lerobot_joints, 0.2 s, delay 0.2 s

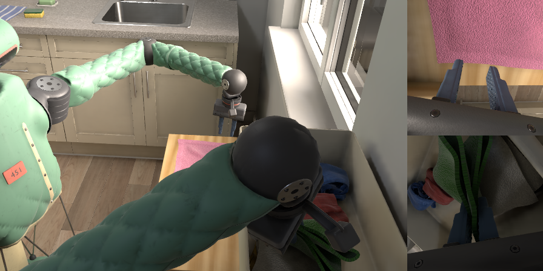R joints 108 40 -70 66 -71 102 55, 905 -310 490, 16 44 -89, -30 -83 -47, 10. L joints 74 81 -69 115 93 -99 -51, 617 521 71, -7 -2 -100, -99 -7 7, 33. Torso joints 462. Camera 897 -751 933, -23 79 -56, 96 29 3
{"right_j1.pos": 108.1, "right_j2.pos": 40.2, "right_j3.pos": -69.9, "right_j4.pos": 65.8, "right_j5.pos": -71.2, "right_j6.pos": 102.1, "right_j7.pos": 55.4, "right_grip.pos": 9, "left_j1.pos": 74.0, "left_j2.pos": 80.7, "left_j3.pos": -68.6, "left_j4.pos": 115.3, "left_j5.pos": 92.8, "left_j6.pos": -98.6, "left_j7.pos": -51.5, "left_grip.pos": 30, "t1.pos": 462.1}

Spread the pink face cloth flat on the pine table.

{"right_j1.pos": 106.6, "right_j2.pos": 41.9, "right_j3.pos": -69.9, "right_j4.pos": 68.2, "right_j5.pos": -71.3, "right_j6.pos": 101.2, "right_j7.pos": 55.2, "right_grip.pos": 5, "left_j1.pos": 74.1, "left_j2.pos": 77.5, "left_j3.pos": -68.0, "left_j4.pos": 110.5, "left_j5.pos": 91.8, "left_j6.pos": -99.5, "left_j7.pos": -45.0, "left_grip.pos": 30, "t1.pos": 462.5}
